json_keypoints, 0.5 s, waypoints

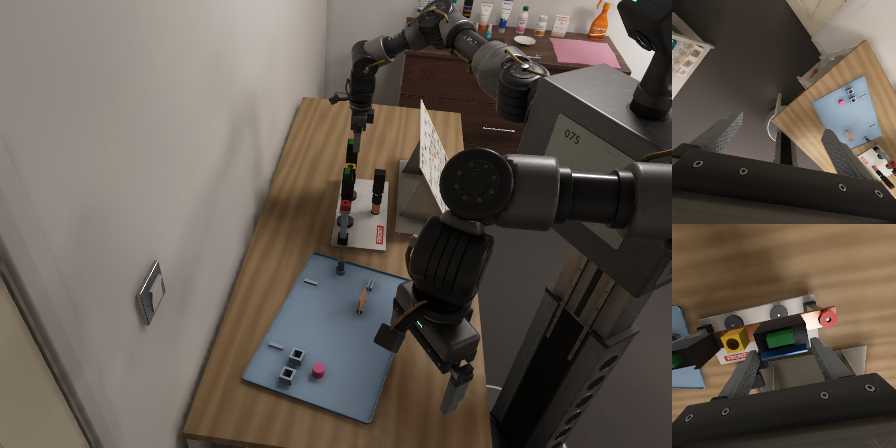R 148 -782 1011, 0 0 -100, -54 -84 0, 72. L 608 177 1338, 0 0 -100, 0 -100 0, 110. Base. Camera 929 482 1952, -37 -65 -66, -89 46 5
{"right": {"points": [148.9, -782.1, 1131.2, 173.0, -743.3, 1011.1, 123.8, -820.8, 1011.3]}, "left": {"points": [608.3, 176.7, 1458.4, 608.2, 111.7, 1338.4, 608.3, 241.7, 1338.4]}, "base": [0.0, 0.0, 0.000]}

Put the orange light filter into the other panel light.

{"right": {"points": [163.5, -752.8, 1176.8, 189.1, -715.0, 1056.7, 137.2, -790.7, 1056.8]}, "left": {"points": [608.2, 176.6, 1458.4, 608.2, 111.6, 1338.4, 608.3, 241.6, 1338.4]}, "base": [0.0, -0.2, 0.000]}
